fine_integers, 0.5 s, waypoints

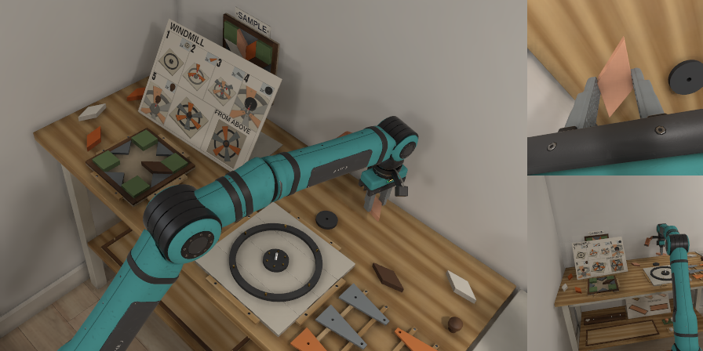R 956 -38 72, 0 0 -100, -99 11 0, 37. Camera 74 -638 1176, 45 54 -71, 81 -59 7
95603,-3829,7164,-20975,23354,-25,3711

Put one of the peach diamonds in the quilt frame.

80595,6772,9769,-19193,24856,0,3112
